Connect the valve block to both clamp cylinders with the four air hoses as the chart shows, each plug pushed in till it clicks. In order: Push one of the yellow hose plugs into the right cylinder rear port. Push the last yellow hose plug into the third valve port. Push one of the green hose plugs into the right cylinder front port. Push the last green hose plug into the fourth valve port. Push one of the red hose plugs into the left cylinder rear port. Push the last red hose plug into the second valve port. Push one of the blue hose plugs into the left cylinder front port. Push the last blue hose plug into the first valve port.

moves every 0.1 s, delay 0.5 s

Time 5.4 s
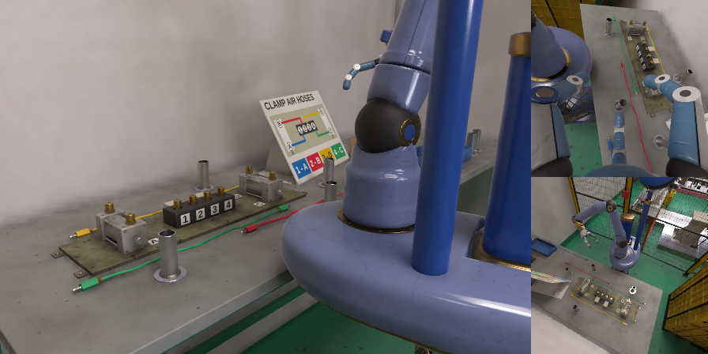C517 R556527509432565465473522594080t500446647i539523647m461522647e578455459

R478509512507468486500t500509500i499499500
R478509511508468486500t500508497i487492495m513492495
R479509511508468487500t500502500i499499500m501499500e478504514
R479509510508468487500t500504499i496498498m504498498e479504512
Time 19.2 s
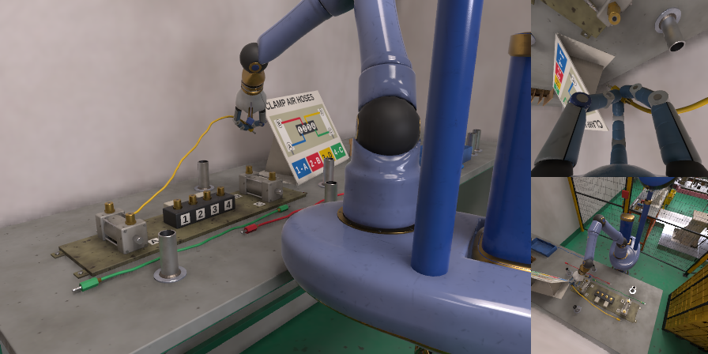C517 R487552565490577563417458537004t500495642i511503644m487505644e552465488

R500531493494506515500e524519529
R497534502497503508500t500503498i488497493m511496494
R496528506t500501500i490498495m508497496
R497518505t500502499i489497494m510496495
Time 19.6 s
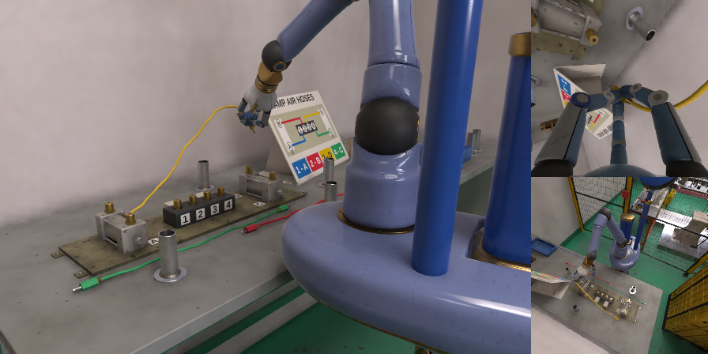C517 R489549556471572563446434552004t500495642i511503644m487505644e558457475

R498509502t500501500i490498495m508497496
R499504501
hold
Rt500501499
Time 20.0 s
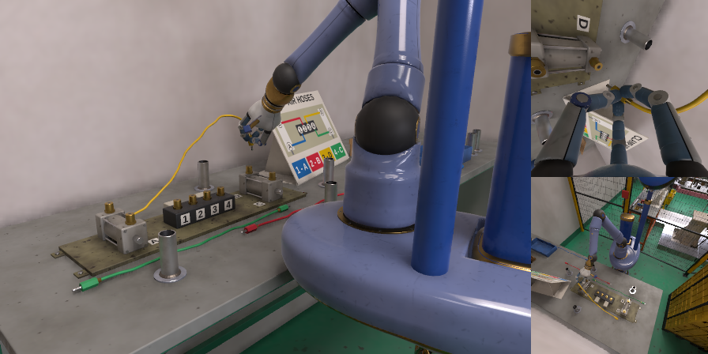C517 R489562554463571560463429560004t500495642i511503644m487505644e566464484

R500500500
hold
hold
hold
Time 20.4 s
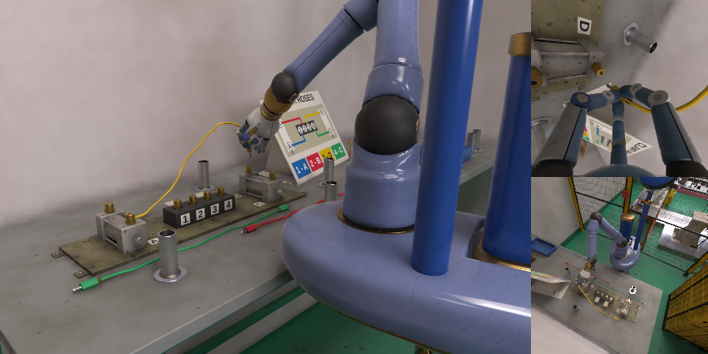C517 R488565555463570560463429560004t500494643i511503644m487505644e568469491

hold
R501505502498500506500
R501511503496499511500
R502513504495499514500t500502499m509497495
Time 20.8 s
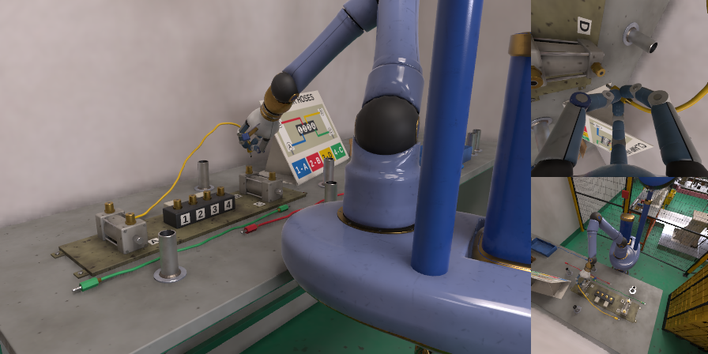C517 R488566555463570560463429560004t500494642i511503644m487505644e568469491

R502512503496499513500t500501499
R501509502498500509500t500503499i489497494m510496495
R501507501t500504498i487496493m512495494
R500507500t500501499i490498495m508498496
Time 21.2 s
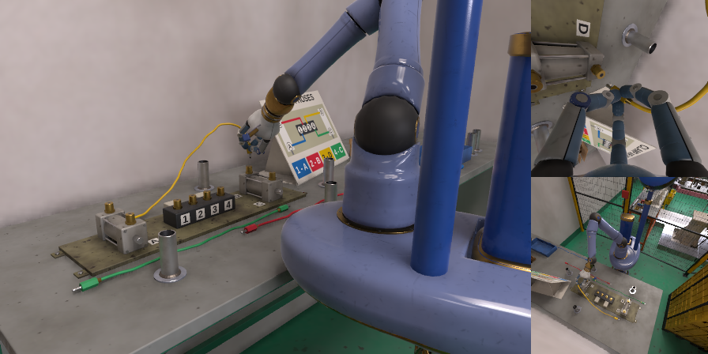C517 R488567555459569559467428562004t500494642i511503644m487505644e570471492

R500507500
R500504500
Rt500501500
Rt500503499i489497494m510496495
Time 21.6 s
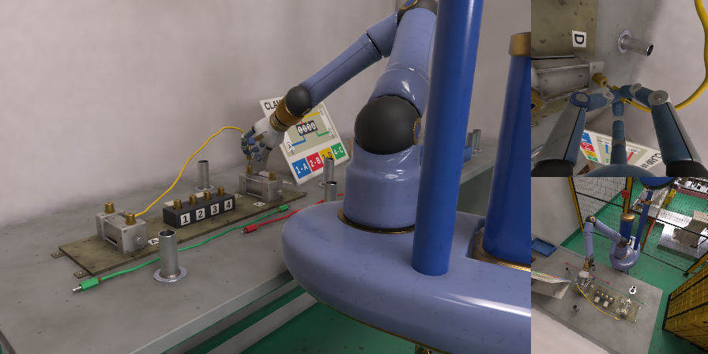C517 R488572556448565555478427565004t500494642i511502644m487505644e583484499

Rt500504499i487496493m512495494
Rt500505497i485495491m514494492
hold
Ri486495492m513494493
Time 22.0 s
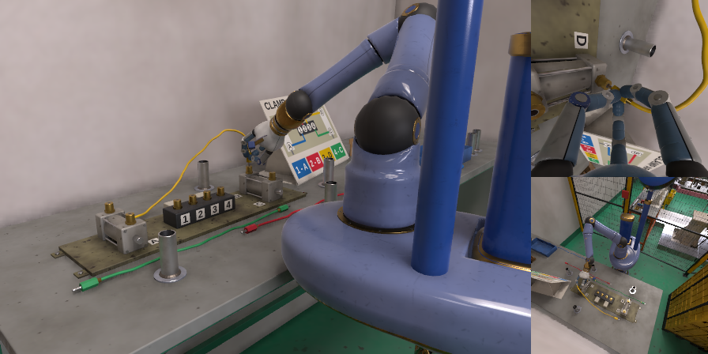C517 R488574556448565556478427565004t500494642i511503644m487505644e584487501

R500502500i485494491m514494492
R499506499500499500500
R498510499t500505498
R499512499t500505498i483494490m515492491
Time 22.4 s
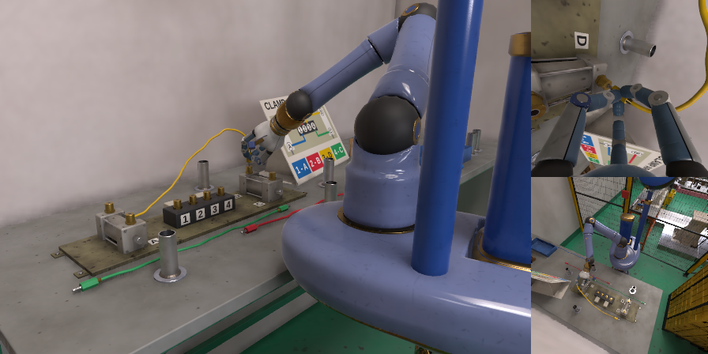C517 R488574556448565556478427565004t500495642i511503645m487505644e584487501

R499510500
R499508501
R499504501t500501499i484494490m513491491
R499499501t500492503i493499495m505495496
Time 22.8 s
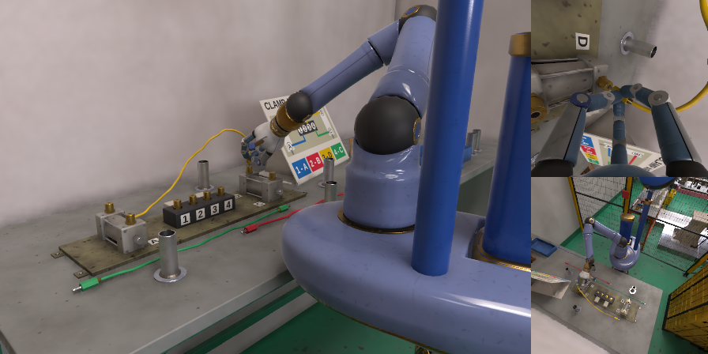C517 R488575556448565555477427564003t500496641i511503645m488506644e585488501

R498495502501498498500t500481506i505506500m494502501
R498491503505494494500t500477507i510510502m489506503
R498488504508490491500t500483504i512511503m489508503e484476490
R498488505510488490500i511510502m491507502e483475489
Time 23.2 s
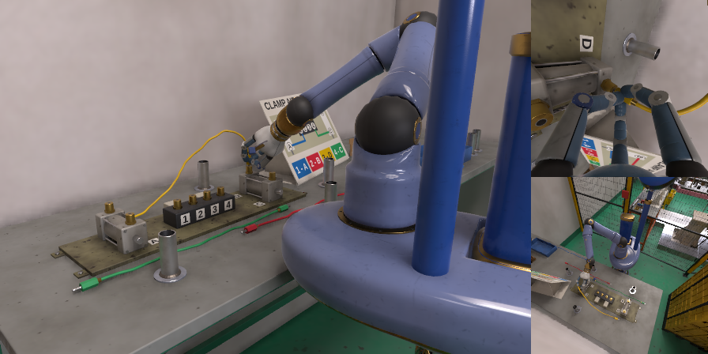C517 R488577555447564556477426564002t500499640i512504645m489508644e586491503

R498490503508489491500t500497500i505504501m497502501e486481491
R500495501504494495500i501500500e493490495
Ri498498500
hold
